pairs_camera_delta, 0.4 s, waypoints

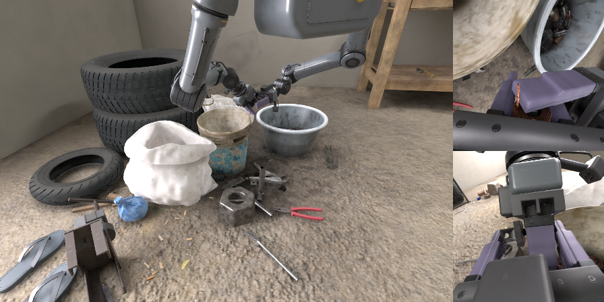R 116 -218 1115, -76 48 -43, -61 -33 72, 71. L 135 -202 1156, 58 50 64, 57 -81 13, 34. Base. Camera 777, -4 -85 -52

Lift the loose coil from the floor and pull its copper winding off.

R: position x=+0 y=+0 z=+0 grip=-10 | L: position x=+0 y=+0 z=+0 grip=+15 | base forward=+0 left=+0 turn_left=+0.0
